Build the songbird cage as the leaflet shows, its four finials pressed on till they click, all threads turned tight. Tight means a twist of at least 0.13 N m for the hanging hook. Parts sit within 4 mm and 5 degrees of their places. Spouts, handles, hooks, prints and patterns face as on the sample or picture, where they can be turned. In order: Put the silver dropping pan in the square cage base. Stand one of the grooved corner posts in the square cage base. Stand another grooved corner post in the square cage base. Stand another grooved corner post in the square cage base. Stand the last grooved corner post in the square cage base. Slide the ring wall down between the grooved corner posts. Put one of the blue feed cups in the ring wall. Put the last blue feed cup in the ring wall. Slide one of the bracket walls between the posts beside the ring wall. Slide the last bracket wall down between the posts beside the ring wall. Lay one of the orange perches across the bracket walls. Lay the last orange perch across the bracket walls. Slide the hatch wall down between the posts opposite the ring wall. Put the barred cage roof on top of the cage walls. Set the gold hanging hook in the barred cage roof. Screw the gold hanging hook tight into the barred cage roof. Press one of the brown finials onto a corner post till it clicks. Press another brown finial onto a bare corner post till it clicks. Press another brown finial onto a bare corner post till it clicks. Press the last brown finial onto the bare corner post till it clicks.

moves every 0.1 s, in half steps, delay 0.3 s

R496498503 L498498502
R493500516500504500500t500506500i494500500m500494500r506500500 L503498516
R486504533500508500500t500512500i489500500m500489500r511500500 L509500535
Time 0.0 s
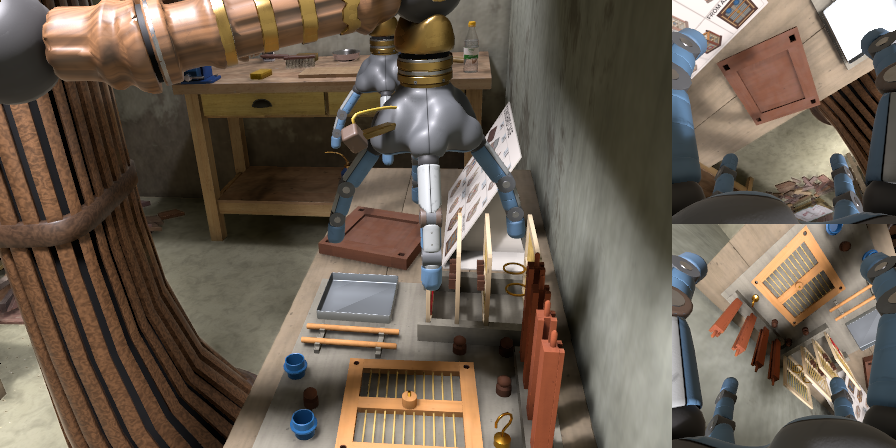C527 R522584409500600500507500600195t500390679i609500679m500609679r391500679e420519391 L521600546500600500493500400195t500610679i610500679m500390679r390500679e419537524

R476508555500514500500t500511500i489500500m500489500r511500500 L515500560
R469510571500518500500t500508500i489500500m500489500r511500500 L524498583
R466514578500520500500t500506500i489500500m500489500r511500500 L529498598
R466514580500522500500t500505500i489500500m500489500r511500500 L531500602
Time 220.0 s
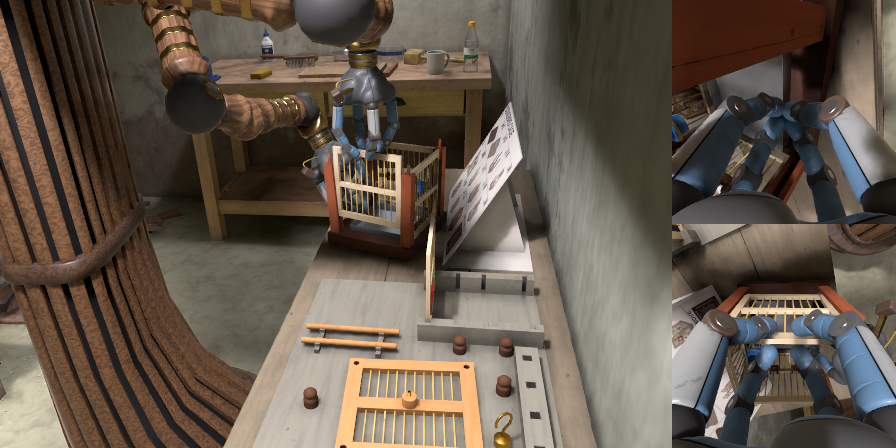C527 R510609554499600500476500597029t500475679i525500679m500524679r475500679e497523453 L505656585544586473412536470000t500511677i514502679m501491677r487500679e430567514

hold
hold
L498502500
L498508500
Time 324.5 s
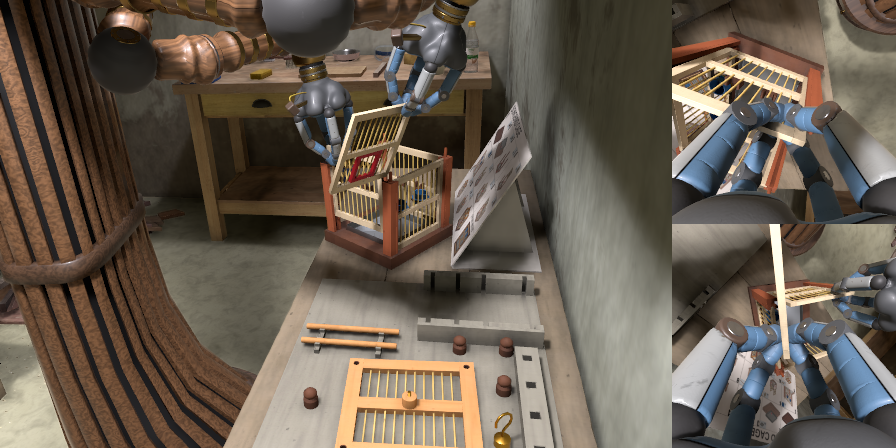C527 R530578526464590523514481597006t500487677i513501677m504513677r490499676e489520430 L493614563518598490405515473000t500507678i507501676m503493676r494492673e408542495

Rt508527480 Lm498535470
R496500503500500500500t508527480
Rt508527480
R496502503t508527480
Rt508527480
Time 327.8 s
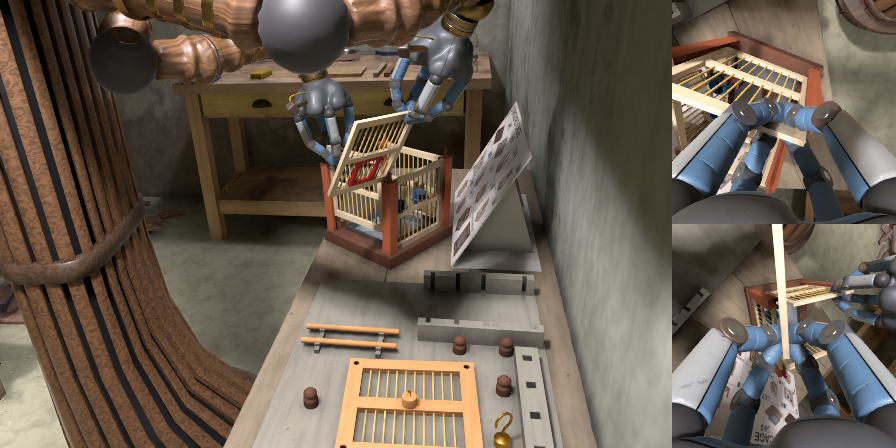C527 R531581524460588527515477596006t500487677i513501677m503513677r490499676e488524429 L493614563518598490405515473000t500508678i507501676m504493676r494493673e408542495

R500502500503500504500t508527480
R500502500t508527480
Rt508527480
Rt508527480
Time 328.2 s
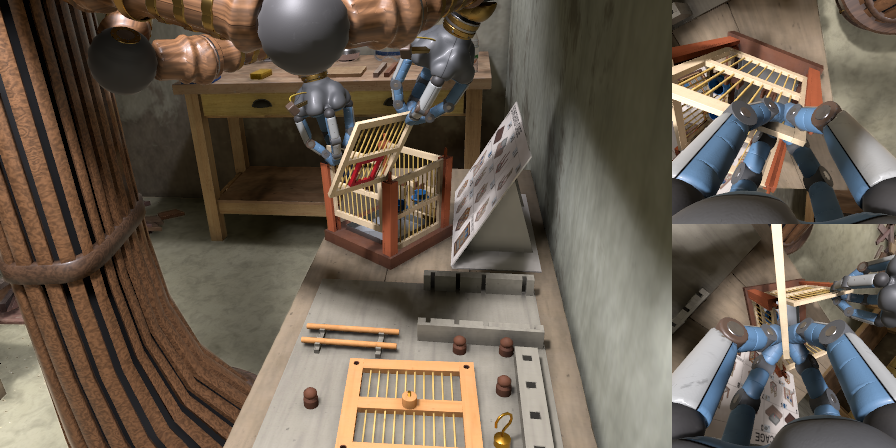C527 R532581523459586528516476596006t500487676i513501677m504513677r490499676e488525430 L493614563518598490405515473000t500508678i507501676m504493676r494492673e408542495

Rt508527480 Lt499467474i457499458m503529479
R498502500500500502500t508527480 Lt500469477i461499466m498535471
Rt508527480 Lt499468474i457499458m503529479
R500502500503500504500t508527480 Lt500470477i461499466m501530477r531507472
R500504498t508527480 Lt499468474i457499458m503529479r530508474
R502504498503500504500t508527480 Lt500470477i461499466m498535470
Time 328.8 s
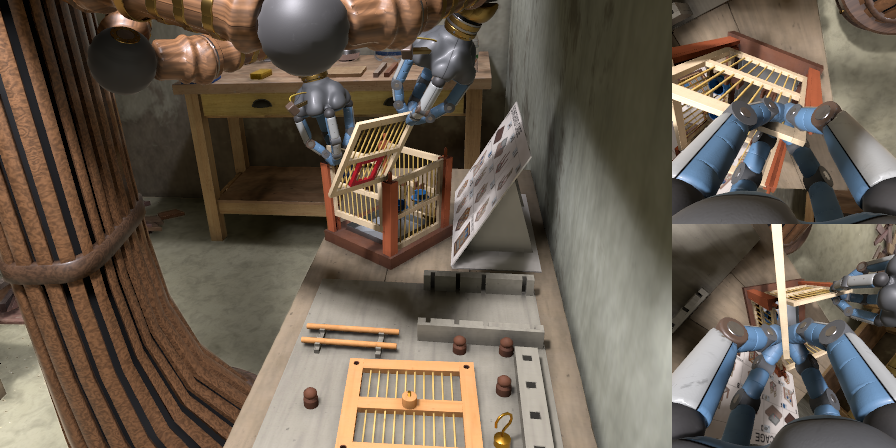C527 R532581523458586528516476596006t500487676i513501677m504513677r490499676e488525430 L493614563518598490405515473000t500507678i507501676m504493677r494492673e408542495

Rt508527480
Rt508527480
Rt508527480
Rt508527480
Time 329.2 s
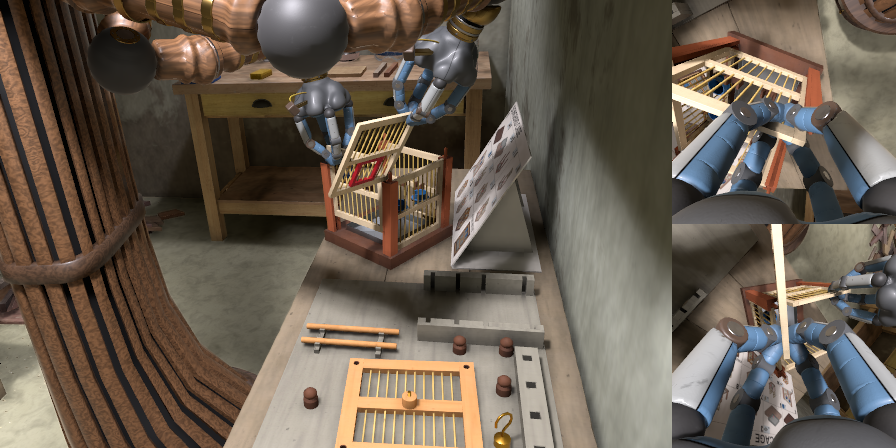C527 R533581523457585530516474595006t500488676i514502677m504513677r490499676e488526430 L493614563518598490405515473000t500507678i507501676m504493676r494492673e408542495

Rt508527480 Lt499468474i458499460m503528480r531507473
R500504498t508527480 Lt500470477i461499466m498535471r530508474
R502504498502500502500t508527480
R501506496503500504500t508527480 Lm498535470
R501506496503500504500t508527480
Rt508526480 Lm501530477r531507472
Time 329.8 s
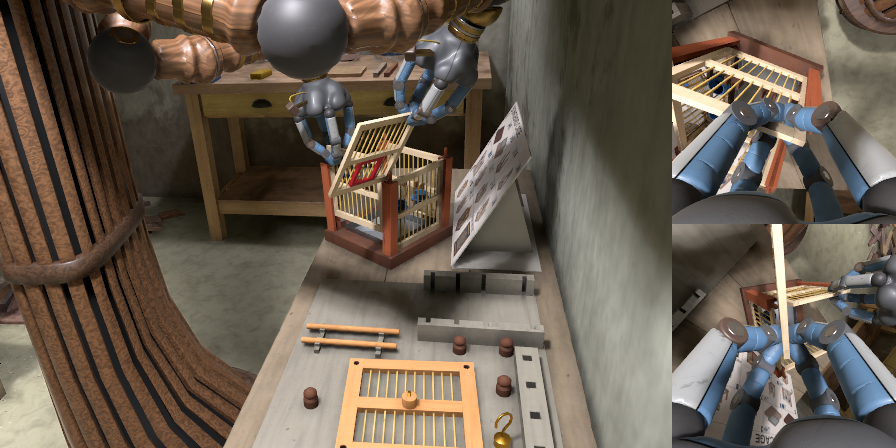C527 R533581523456585531516474595006t500488676i514502677m504513677r490499676e488527430 L493614563518598490405515473000t500507678i507501676m504493676r494492673e408542495

Rt508526480 Lr531507471
Rt508526480 Lt499468474i457499458m502529479r530508474
Rt508526481 Lt500470476i461499465m498535470
Rt508526481 Lt499468474i457499458m502529479
R502506498500500502500t508526481 Lt500470477i461499466m498535470
R502506498503500504500t508526481 Lt499468474i457499458m502529479
R502506498t508526481 Lt499468474
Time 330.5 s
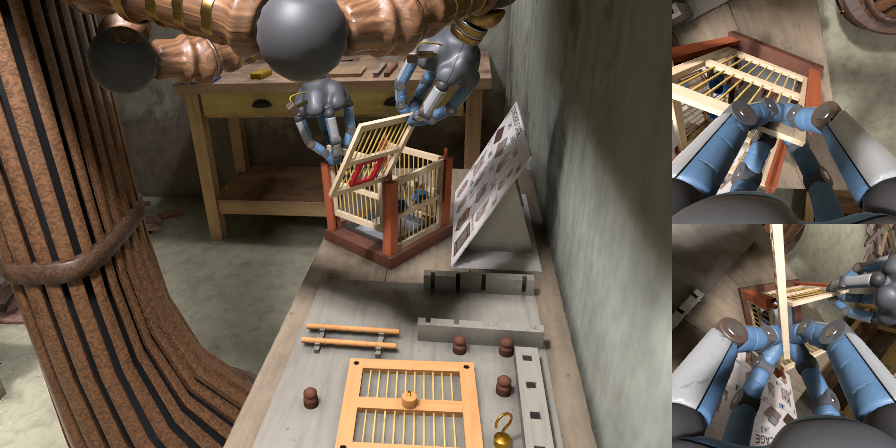C527 R533581522456584531516473595005t500488676i514502677m504513677r490499676e488527430 L493614563518598490405515473000t500507678i507501676m504493676r494492673e408542495

R502506498t508526481 Lt499468475i458499460m503528480r531507473
R502506498500500502500t508526481 Lt499468474i457499458m502529479r530508474
Rt508526481 Lt500470477i461499466m498536470
Rt508526481 Lm501531476r531508471
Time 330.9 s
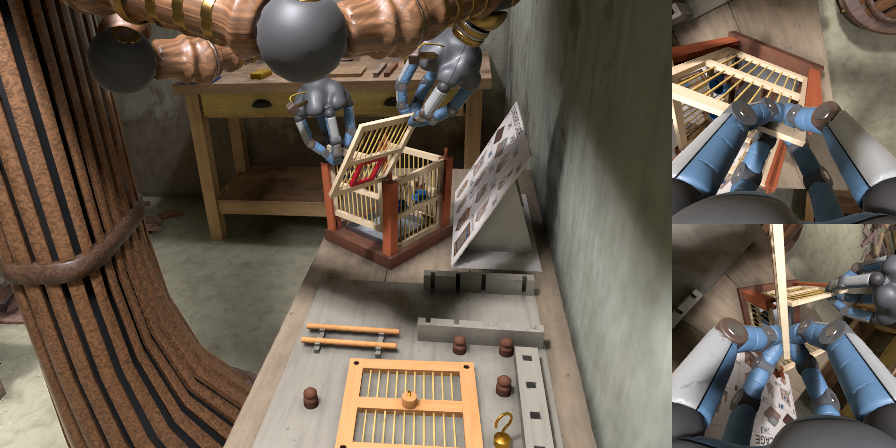C527 R533582522455583532516472595005t500488676i514502677m504513677r490499676e488528430 L493614563518598490405515473000t500507678i507501676m504493677r494492673e408542495

Rt508526481 Lt499468474i457499458m502529479r530508474
Rt508526481 Lt500470477i461499466m498535470
R498506498t508526481
R497506496502502500500t508526481
R497506496504502497500t508526481 L497504505
R495506495504500497500t508526481
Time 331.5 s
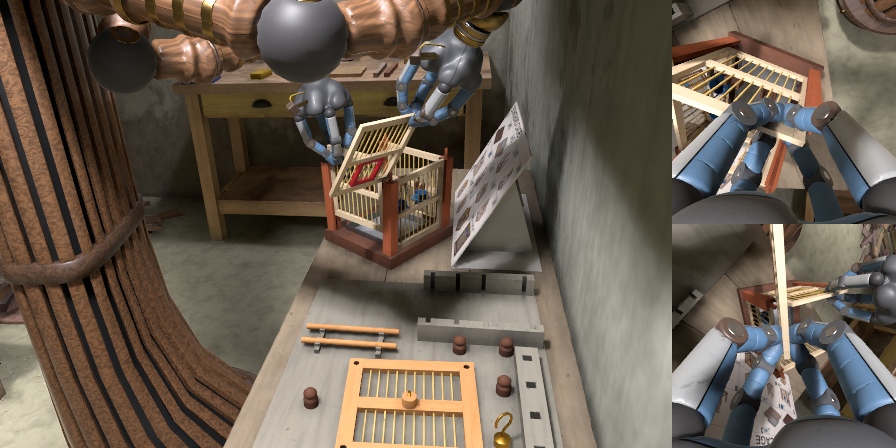C527 R533582522454583533517472595005t500488676i514502677m504513677r490499676e488528430 L493614563518598490405515473000t500507678i507501676m504493676r494492673e408542495

R495506495504500499500t508526481
R497506496502500500500t508526481 L496504503
Rt508526481
Rt508526481
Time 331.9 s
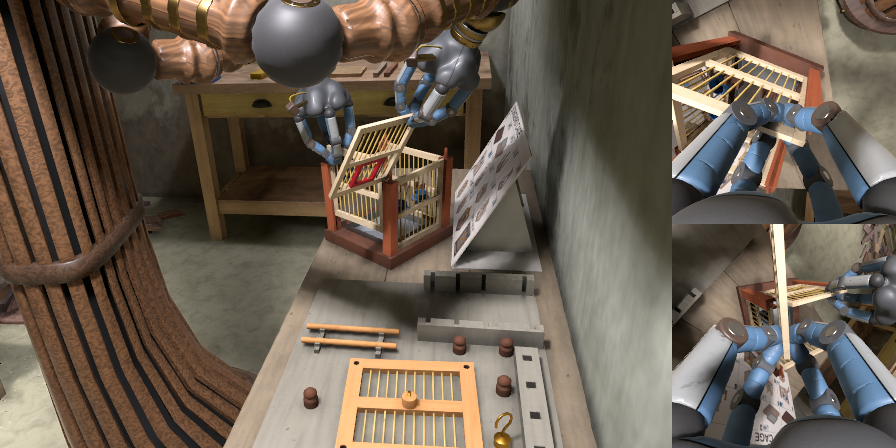C527 R533582521456583535516469594005t500488676i514502677m504513677r490499676e486529428 L493614563518598490405515473000t500507678i507501676m504493676r494492673e408542495

Rt508526481
Rt508526481
R499506496502500500500t508526481
R497506496504500497500t508526481
R495506495504500497500t508526481
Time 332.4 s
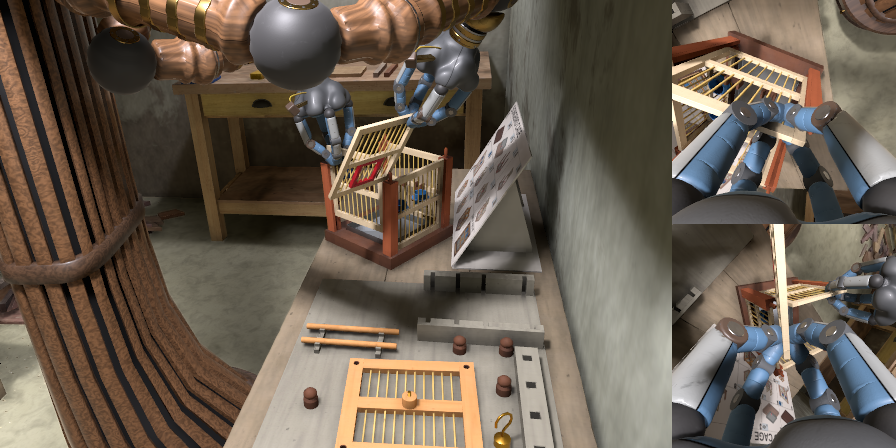C527 R532582521457583535516469594005t500488676i514502677m504513677r490499676e486529427 L493614563518598490405515473000t500507678i507501676m504493676r494492673e408542495

Rt508526481
R497506496502500500500t508526481
Rt508526481
Rt508526481 Lt499468475i458499460m503528480r531508473
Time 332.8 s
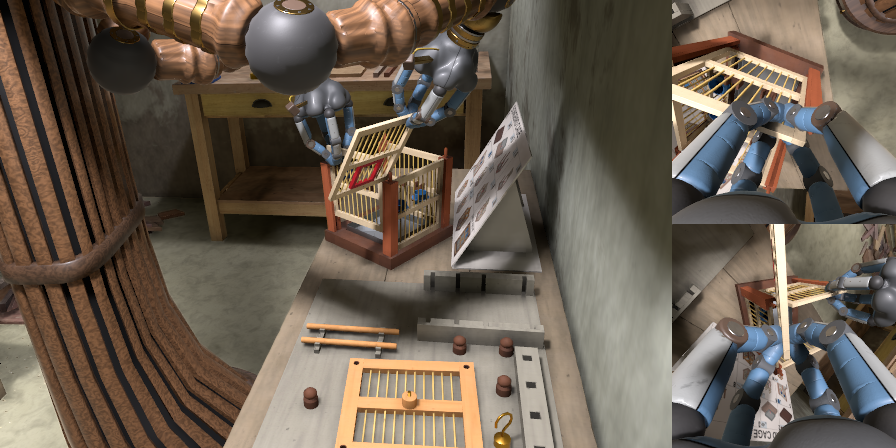C527 R532582520458583536516467593005t500488676i514502677m504513677r489499676e484530425 L493614563518598490405515473000t500507678i507501676m504493676r494492673e408542495

Rt508526481 Lt500470477i461499466m498535471r530508474
Rt508526481 Lm498535470
R500506498502500498500t508526481r532521473 Lt499468474i457499458m502529479
R497506496504500497500t508526481e494502491 Lt500470477i461499466m498535471
R495506495504500497500t508526481 Lm498535470
R495506495t508525481
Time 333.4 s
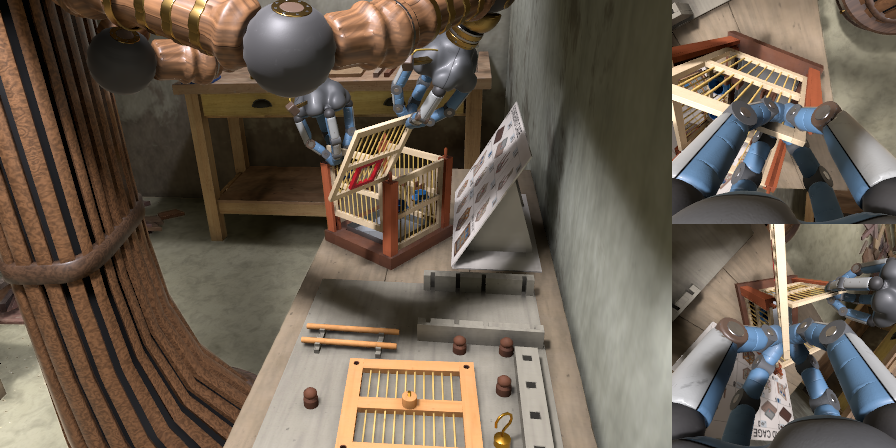C527 R532582520459583537516467593005t500488676i514502677m504513677r489499676e484531424 L493614563518598490405515473000t500507678i507501676m504493676r494492673e408542495

R498506498502500500500t508525481
Rt508526481 L497504505
Rt508525481
Rt508525481 Lt499468474i457499458m502528479
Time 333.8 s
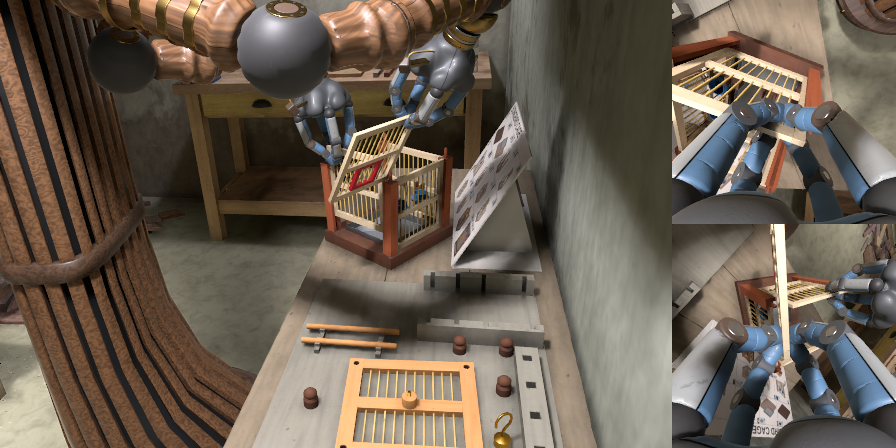C527 R531582520461583539515464592005t500488676i514502677m504513677r489499676e483531422 L493614563518598490405515473000t500507678i507501676m504493676r494492673e408542495

R500506498t508525482 Lt499468474
R499506496504498499500t508525482 Lt500470477i461499466m498535471
R497508494506498497500t508525482 Lt499468474i457499458m502529479
R497508493506500497500t508525482 Lt499469475i458499460m502528480r531508473
R499508492504500499500t508525482 Lt499469475
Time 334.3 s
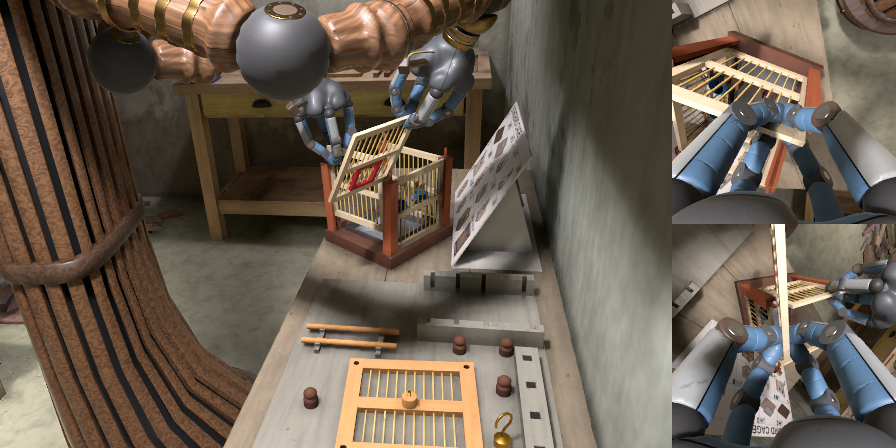C527 R531582519461583539515463592005t500488676i514502677m504513677r489499676e482531422 L493614563518598490405515473000t500507678i507501676m504493676r494492673e408542495

Rt508525482 Lt500471477i462499466m501531477r531508471
Rt508525482 L497506505t499469475i458499460m502528479r531508472
R500506500t508525482 Lt500471477i461499466m498536470r530508474
Rt508525482 Lt499468474i457499458m502529479
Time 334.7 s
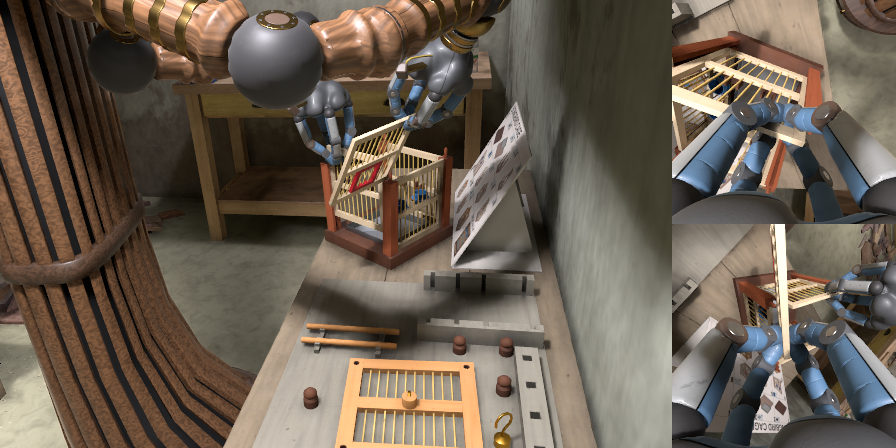C527 R530582519462582542514461591005t500488676i514502677m504513677r489499676e480533420 L493614563518598490405515473000t500507678i507501676m504493677r494492673e408542495

R500506498502500500500t508525482 Lt500471477i461499466m501531477r531508471
R499508496504500499500t508525482 Lm498536470r530508474
R499508494504500499500t508525482 Lt499468474i457499458m502529479
R493510497506498499500t500527481i460498467m497460467r537501468 Lt500470477i462499466m498535470
R492508501 L498508502
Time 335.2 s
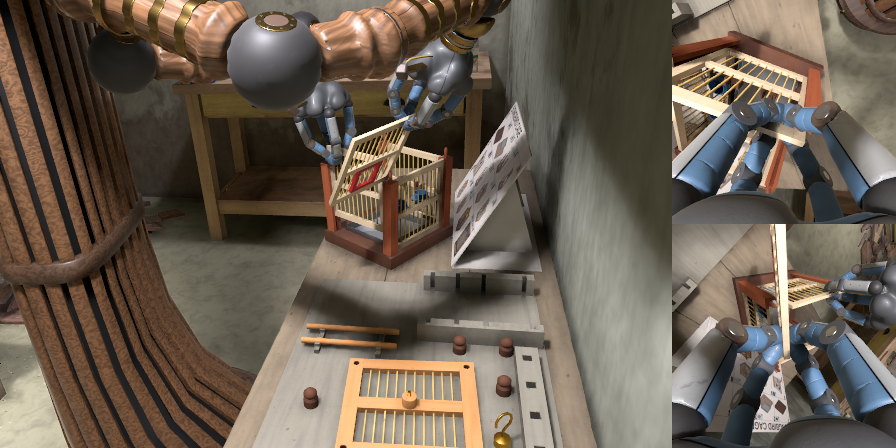C527 R531582518463582543514460590005t500488676i513502677m503513677r489499676e480533419 L493614563518598490405515472000t500507678i507501676m504493677r494492673e408542495

R494508503502500500500 Lt499468474i457499458m502529479
Rm495460467r535502470 Lt500470477i462499466m498535470
hold
Lt499468474i457499458m502529479
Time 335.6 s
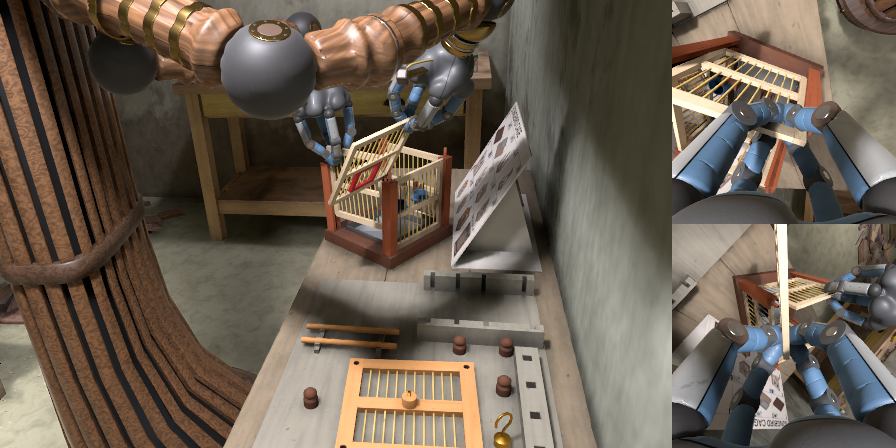C527 R530582517463581545513457589005t500488676i513503677m504513677r490498675e478535418 L492615564518598490405515472000t500507678i506501676m504493677r494492673e408542495

Lt500470477i462499466m498535470
R494508501502500498500
R494508499504500497500 Lt499468474i457499458m502529479
R494508499504500497500 L498504498t500470477i461499466m498535470
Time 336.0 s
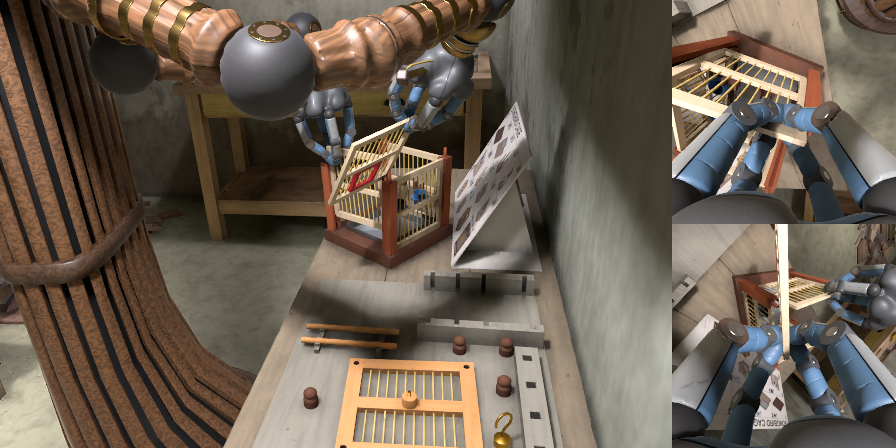C527 R530582517463581545513457589005t500488676i513503677m504513677r490498675e478535418 L492615564518598490405515472000t500507678i506501676m504493677r494492673e408542495

R494508499504500497500 Lt499468474i457499459m502529479
Ri460495467r535503470 Lt500470477i462499466m498535470
Lt499468474i457499459m502529479
R497506505500502500500 Lt499468474
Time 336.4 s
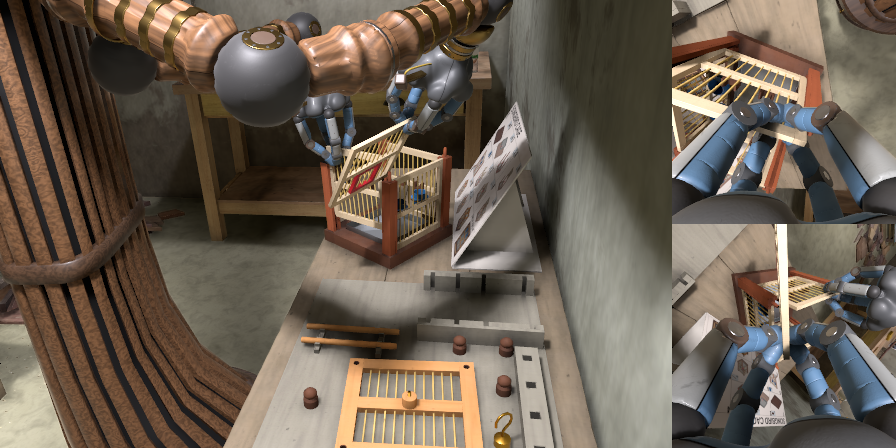C527 R530583516464580548512453588005t500488676i513503677m504513677r490498675e476537416 L492615564518598490405515472000t500507678i506501676m504493677r494492673e408542495

Lt499468474
Lt499468475
R494500509495500497500 Lt499469475
R488496514491500494500 Lt500471477i462499466m498536470
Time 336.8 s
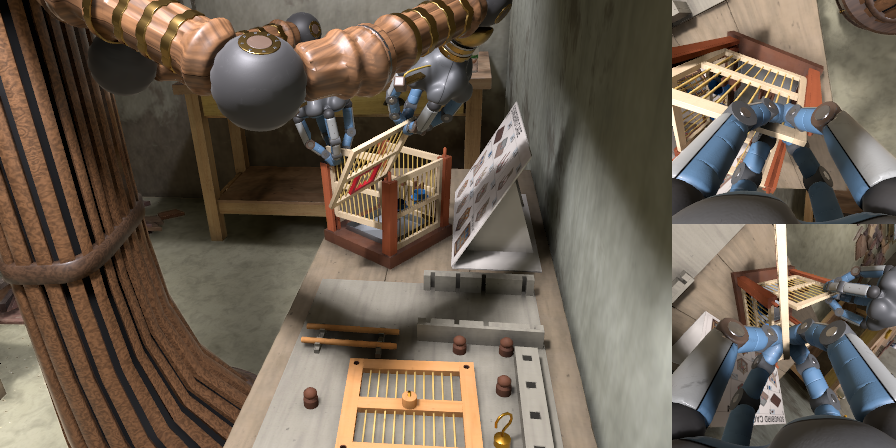C527 R530583515465580548513453587005t500488676i513503677m504513677r490498675e475537415 L492615564518598490405515472000t500506677i506501676m504493677r494492673e408542495

R487494517489500494500 Lt499469474i457500458m502529478
R489494516491500494500t500527480m494460467r535504471 L502502498t499468474
R489492516491500494500 Lt500471477i462499466m498536470
R488492514490500492500
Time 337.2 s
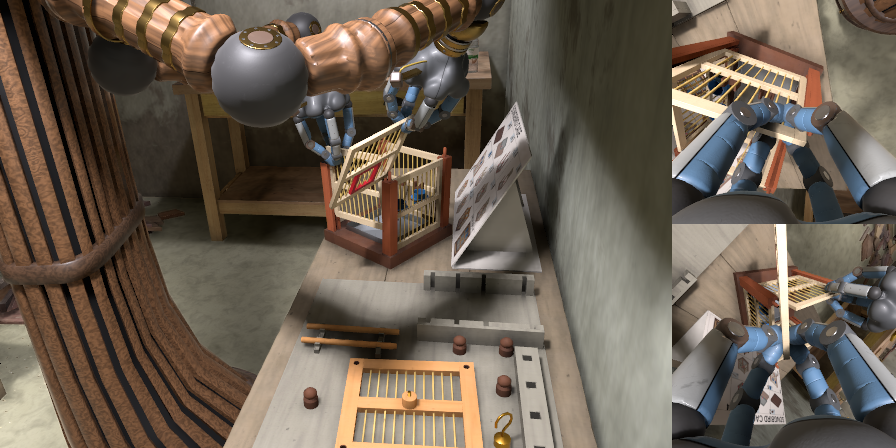C527 R528582517467583544511457589005t500488676i513503677m504513677r490498675e476535415 L492615564518598490405515472000t500506677i506501676m504493677r494492673e408542495

R488492514490502492500e510476500
R490490514491502494500 L500500498
R490490514491500494500
R488490514491500494500 L500500500
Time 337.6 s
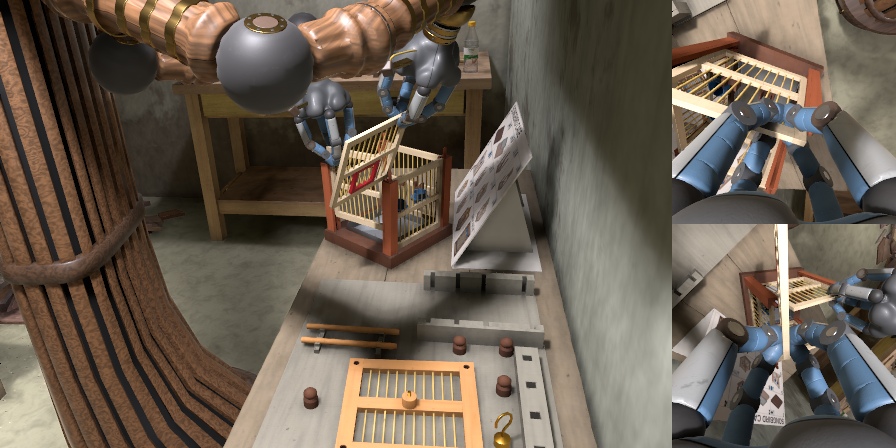C527 R527580520473588538509463593005t500488676i513503677m504513677r490498676e478531415 L493615563518598490405515473000t500507678i507501676m504493677r494492673e408542495

R486490515491500494500t501527480i460494467r535505471 L500498500
R488490514491500494500 L500498500
R488488514491500494500 L500498500
R490490512493500493500
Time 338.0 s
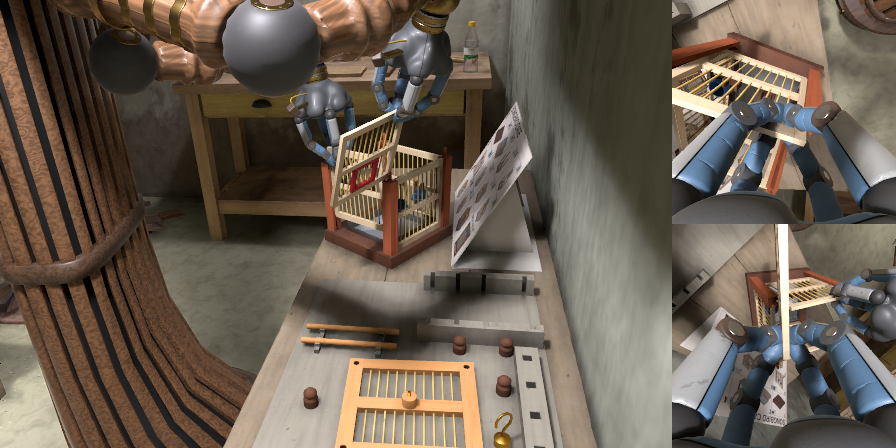C527 R525578522476592532507469595005t500488676i513503677m504513677r490498676e480527417 L493615563518598490405515473000t500507678i507501676m504493677r494492673e408542495

R493494507495500497500
hold
R498498502
hold
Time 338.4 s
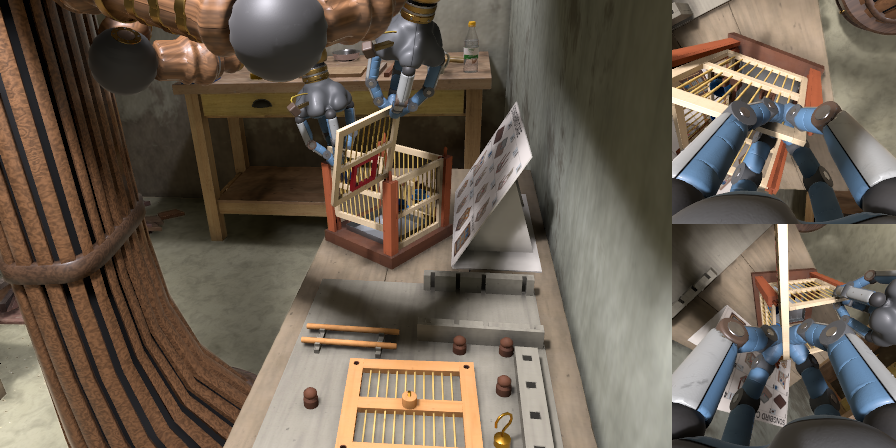C527 R524577524480594527506474596005t500488676i513503677m504513677r490498676e482524418 L493615563518598490405515473000t500507678i507501676m504493677r494492673e408542495

Rt501527480i460493466r534506471 Lt499468474i457499458m502529478
R500500500502500502500 Lt500470477i461499466m498536470
R504502497503500504500
R505504495505500505500
R503504495505500505500
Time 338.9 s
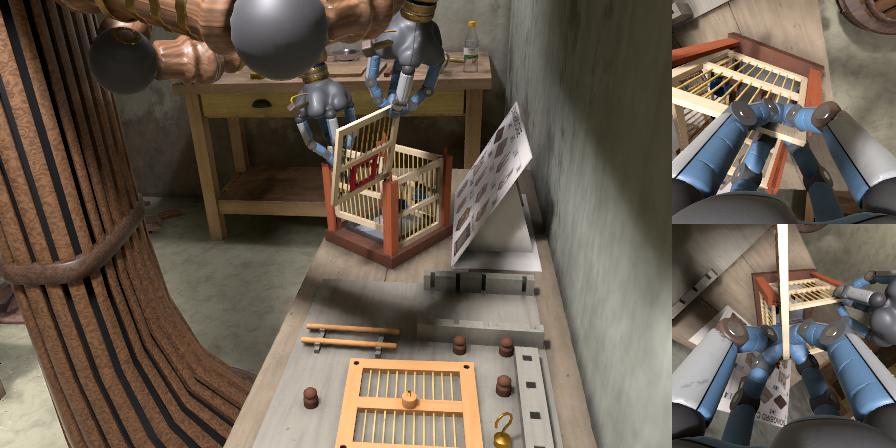C527 R524577524480594527506473596005t500488676i513503677m504513677r490498676e482524418 L493615563518598490405515473000t500506677i506500676m503493677r493492673e408542495

R503504495505500503500
R504502497503500504500 Lt499468474i457499458m502529479
Lt500470477i461499466m498536470
R498500502 Lt499469475i458499460m502528479r531508472
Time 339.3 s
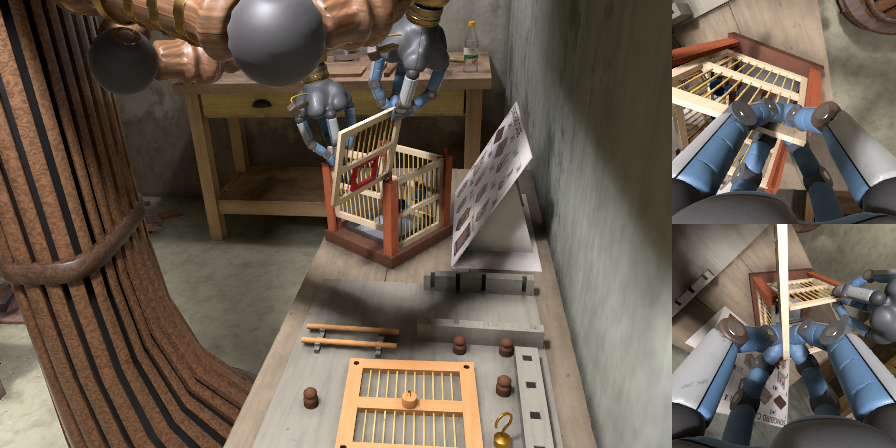C527 R525578522477592531507470595005t500488676i513503677m504513677r490498676e481526417 L493615563518598490405515473000t500507678i507501676m504493677r494492673e408542495

Lt499468474i457499458m502529478r530508473
Rt501527480i460492466m493460466r534507472 Lt499468474
Lt500471477i462499466m498536470r530508474
R500500500502500502500 Lt499469474i457500458m502529478
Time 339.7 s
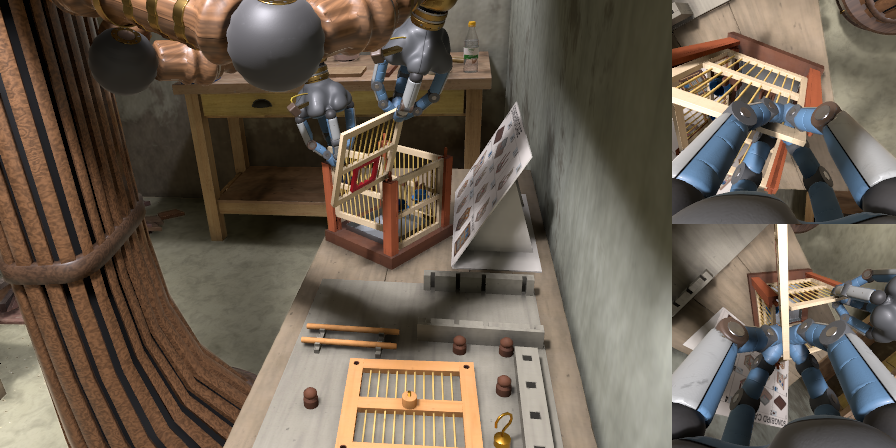C527 R526578522476592531508470595005t500488676i513503677m504513677r490498676e481527417 L493615563518598490405515473000t500506677i506500676m504493677r493492673e408542495

R502502498505500503500 Lt500471477i462499466m498536470
R503504495505500505500
R503504495 Lt499469475i458499460m502528479r531508472
R500502500502500502500 Lt500470477i461499466m498536470r530508474
hold
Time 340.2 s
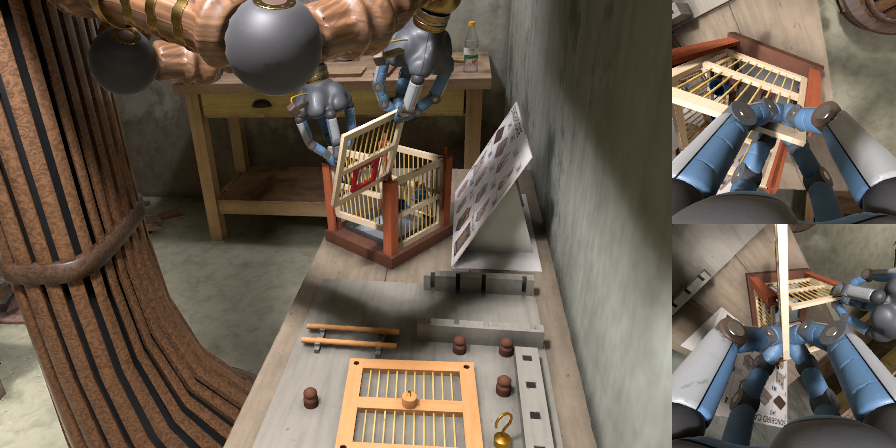C527 R527579521474590534508467594005t500488676i513503677m504513677r490498676e480528417 L493615563518598490405515473000t500507678i507501676m504493677r494492673e408542495

hold
R500500500500500502500
R504502497503500504500t501527479i460491466r534508472 Lt499468474i457499458m502529478
R504504497505500505500t501527479 Lt500470477i461499466m498536470
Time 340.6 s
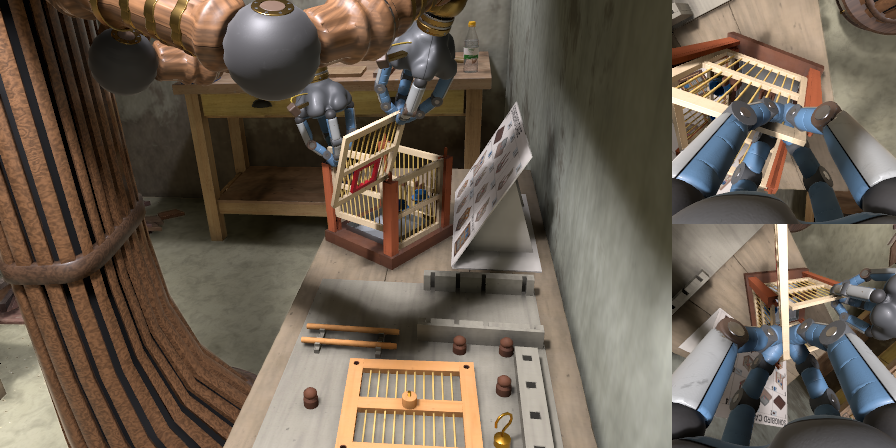C527 R527579521473590535509466594005t500488676i513503677m504513677r490498676e480529417 L493615563518598490405515473000t500507678i507501676m504493677r494492673e408542495

R502504498t501527479
R500504500502500502500t501527480
R498502502t501527480i460490466
Rt501527480r533508473
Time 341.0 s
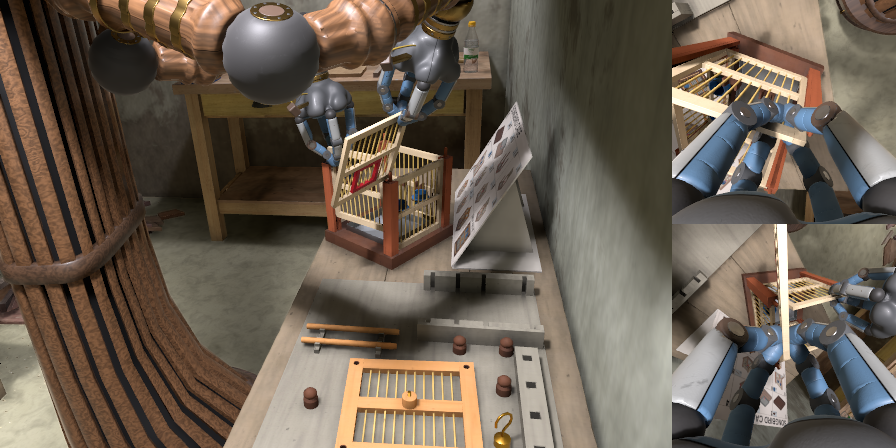C527 R528580519471588537509464593005t500488676i513503677m504513677r490498676e479530417 L493615563518598490405515473000t500507678i507501676m504493677r494492673e408542495

Rt501527480
Rt501527480
R498502502t501527480r533509473
R500502500500500502500t501527480
R500504500503500504500t501527480 Lt499468474i457499458m502529479
R500504502t501527480 Lt500470477i462499466m498536470
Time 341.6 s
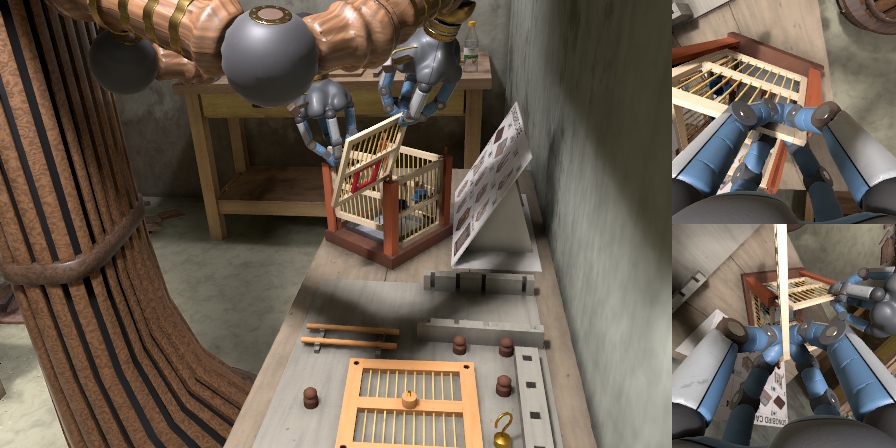C527 R528580519470588538510463593005t500488676i513503677m504513677r490498676e479531417 L493615563518598490405515473000t500507678i507501676m504493677r494492673e408542495

Rt501527480m492460466
R496502503t501527480 Lt499468474i457499458m502529478
Rt501527479 Lt500470477i461499466m498536470
Rt502527479 Lt499468474i457499458m502529478
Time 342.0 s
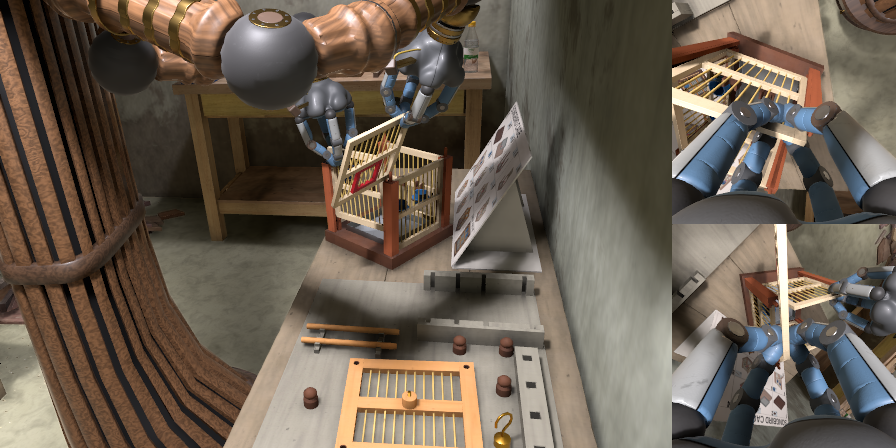C527 R529580519469587539510462592005t500488676i513503677m504513677r490498676e479532417 L493615563518598490405515473000t500507678i506501676m503493677r493492673e408542495

Rt502527479 Lt499474481i465499470m502523484r526505479
Rt502527479i460489465 Lt500490494i485500490m501509495r511503493
Rt502527479 Lt500501500i501500500m500499500r500501500
Rt502527479 Lt500501500r499501500
Rt502527479r533510473 Lt500501499i501499499m500499499r499501499
Rt502527479 Lt500502499i502499499m501499499r498501499
Rt502527479 Lt500507499i506498500m502495499r494502500
Rt502527479 Lt500515501i515497502m501487501r482505504
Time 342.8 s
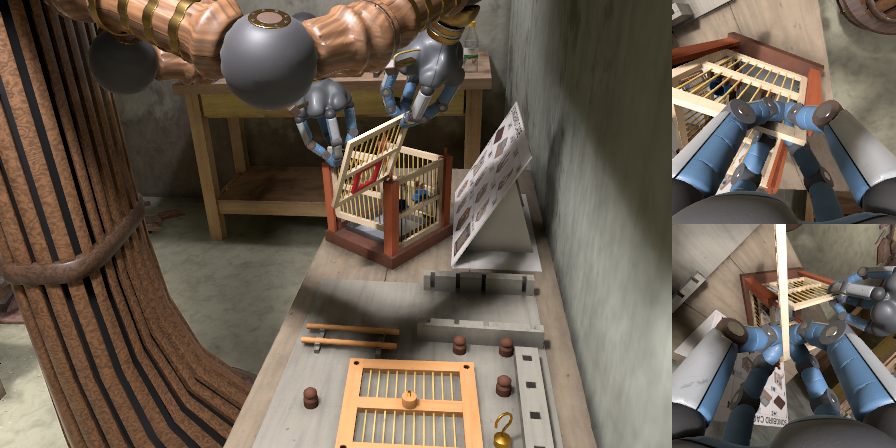C527 R528581518469587539510462592005t500488676i513502677m504513677r490498676e479532417 L493615563518598490405515473000t500509678i508502677m502490678r491491673e408542495

Rt502527479 Lt500517501i521497502m500480501r475506505
Rt502527479 Lt500512501i521497502m499483501r476506505
Rt502528479 Lt500505500i511499501m498492501r483506503
Rt502528479 Lt500501500i501500501m498499501r486506504
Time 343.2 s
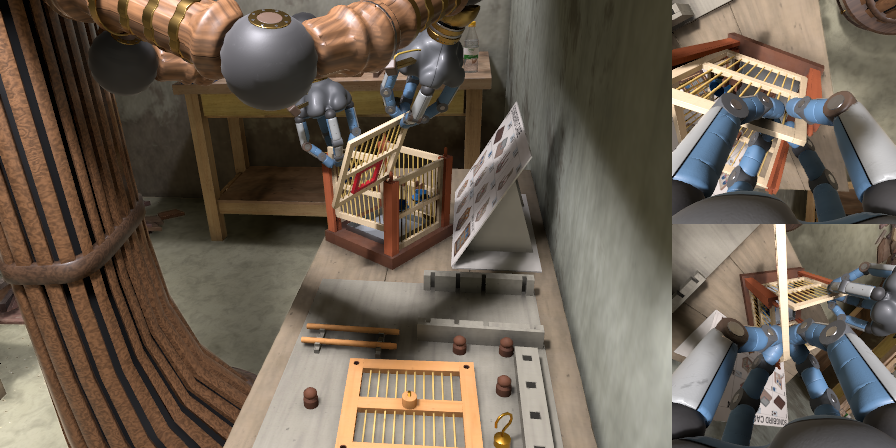C527 R528581518469587539510462592005t500488676i513502677m504513677r490498676e479532417 L493615563518598490405515473031t500526679i525499677m503475678r474496675e408542495

Rt502528479i459488465 Li497501501m499502501r487507505
Rt502528479
Rt502528479 Lt500499500i497501500m499502500r488506506
Rt502528479 Lr488506507
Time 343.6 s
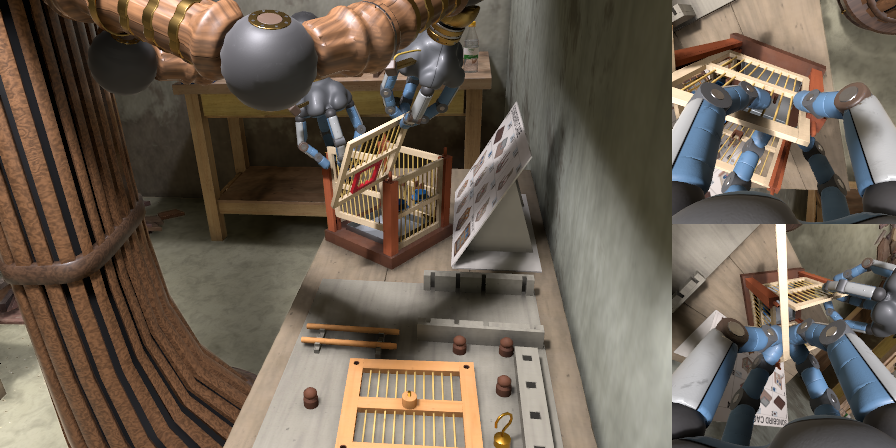C527 R528581519469587539510462592005t500488676i513502677m504513677r490498676e479532417 L494614562519598490405515473038t500529679i530499679m501471679r469498676e408542495

Rt502528479r532510474
Rt502528479m491460466 Lr487506507
Rt502528479 Lr486506506
Rt502528479
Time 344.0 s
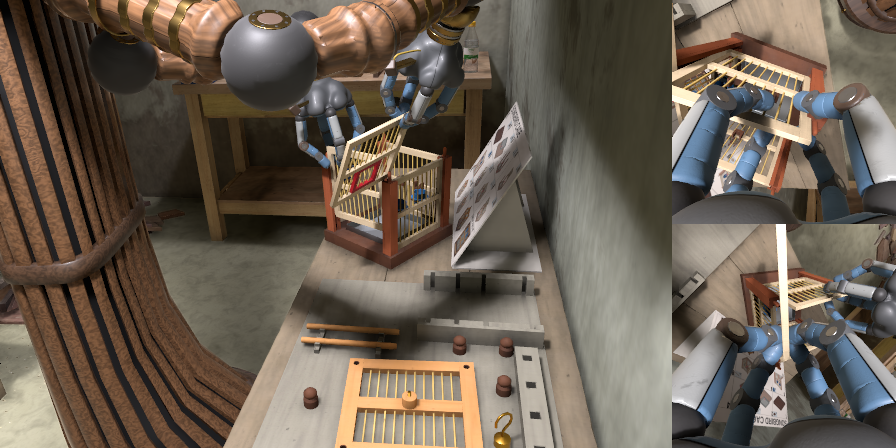C527 R528581519469587539510462592005t500488676i513502677m504513677r490498676e479532417 L493614563519598490405515473036t500528679i528500679m500472679r469499677e408542495

Rt502528479r532511474 Lr485506506
R499500504500500500500t502528479
Rt502528479 Lr484506506
R498498502t502528479 L496508503498506500500
Rt502528479e502492500 L496508503498512502500r484506506
Rt502528479 L498508502498516502500
Rt502528479i459487465 L498508502498516502500r484505505
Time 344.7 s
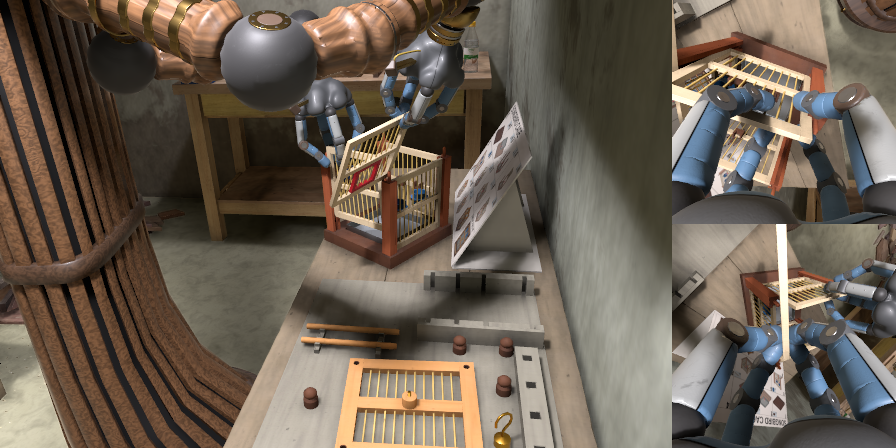C527 R528581519469586539510462592005t500488676i513503677m504513677r490498676e479532417 L493614563518598490405515474035t500528679i527500679m500472679r469500678e408542495

Rt502528479 L498508502498516502500r484504505
Rt502528479 L498506502500516500500
Rt502528479 L506498497500514500500
Rt502528479 L514490487498512502500r485502504
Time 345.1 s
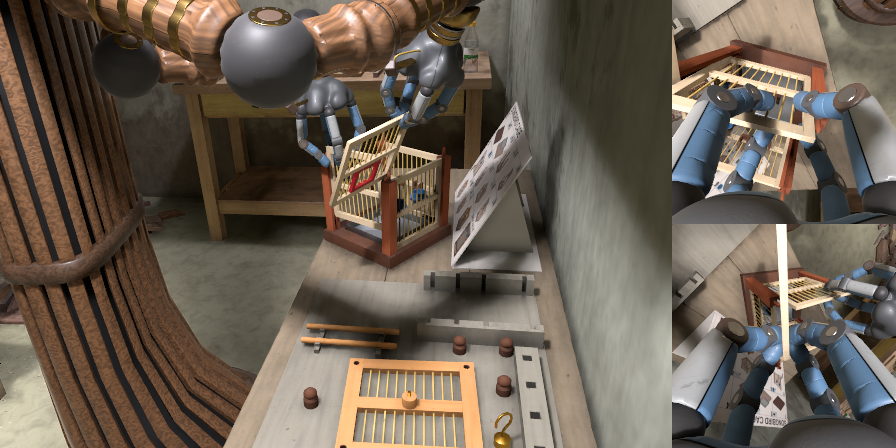C527 R528581519469586539510462592005t500488676i513502677m504513677r490498676e479531417 L494614562516598489402514485035t500528679i527500679m500472679r468502679e409545496

Rt502528479 L519484482498510502500r496499501
Rt502528479 L521478480500510500500r512496497
Rt502528479 L519478480500512500500r516496496
Rt502528479 L515482483500510500500r514497496
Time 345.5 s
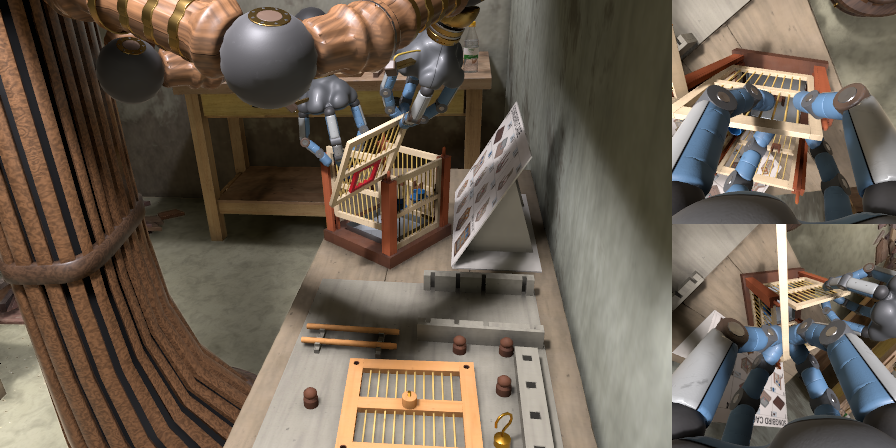C527 R528581519469587539510462592005t500488676i513502677m504513677r490498676e479531417 L496612560513598488401513495035t500528679i527500679m500472679r454505683e411546497

Rt502528479r532512474 L508488490500506500500r508499498
Rt502528479
Rt502528479
Rt502528479
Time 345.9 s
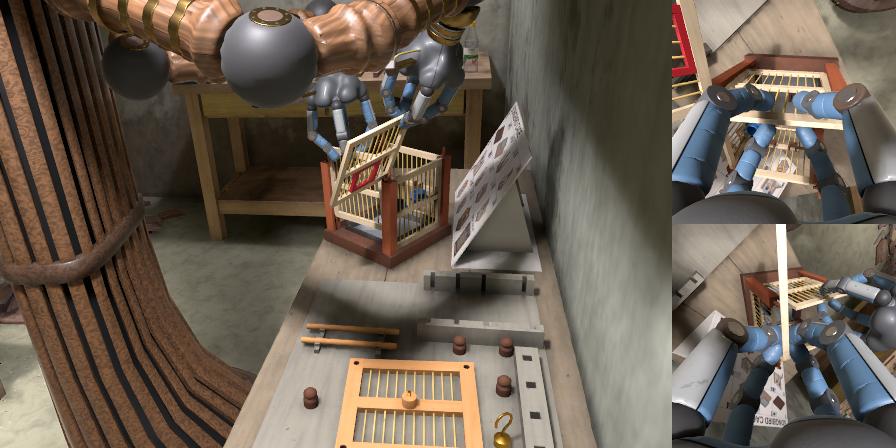C527 R528581519469587539510462592005t500488676i513502677m504513677r490498676e479531416 L500608555512598487401513503036t500528679i527500679m500472679r469500679e412545497

R498500502t502528479
Rt502528479
Rt502528479 L497500505t500495500i495500500m500505500r505500500
Rt502528479m490460466 L496500509500498500500
Rt502528479 L496500509t500495500i495500500m500505500r506500500
Rt502528479i459486465r532512475 Lt500495500i495500500m500506500r506500500
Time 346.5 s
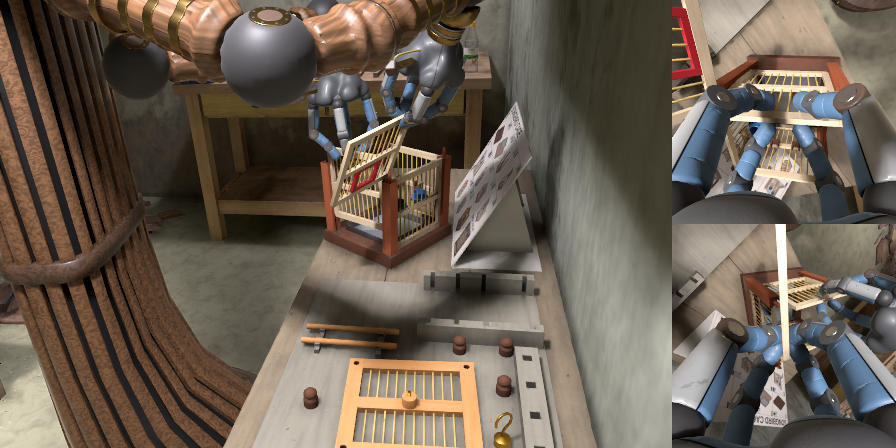C527 R528581519469587539510462592005t500488676i513502677m504513677r490499676e479531416 L500608555512598487401512503033t500526679i527500679m500473679r473500679e413545497

Rt502528479 L497500505t500495500i495500500m500505500r506500500
Rt502528479 Lt500495500i495500500m500506500r506500500
Rt502528479 Lt500495500i494500500m500506500r506500500
Rt502528478i459486464 Lt500495500i494500500m500506499r502500499
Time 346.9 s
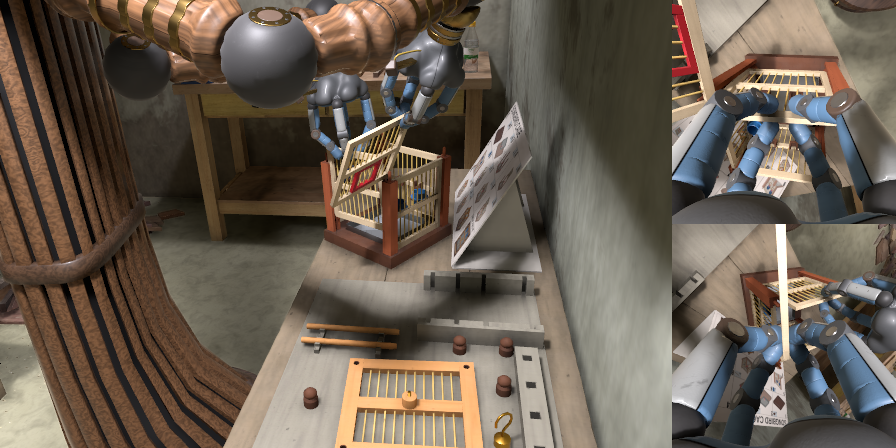C527 R528581519469587539510462592005t500488676i513502677m504513677r490499676e479531416 L500608557512599488401512502018t500519679i520500679m500481679r480500680e413545497

Rt502528478 Lt500499499i498500499m500503498r503500498
Rt502528479 Lt500489493i484500490m501518489r519501489
Rt503528479 Lt500478484i469499476m502533476r534501476
Rt503528479 Lt500470478i459498466m503542465r543502465
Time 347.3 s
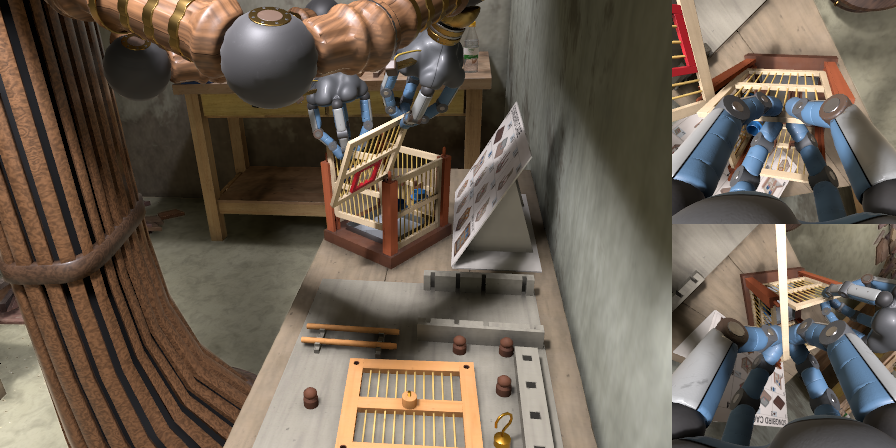C527 R528581519469587539510462592005t500488676i513502677m504513677r490499676e479531416 L500608557512599488401512502013t500516680i516500680m499483680r482499680e413545497

Rt503528479 Li464495470m504540467r540504467
Rt503528478 Li466494472
Rt503528478 Lr539505468
Rt503528479r532513475 Lr539506468
Rt503528479
Rt503528478 Li466493473r539507468
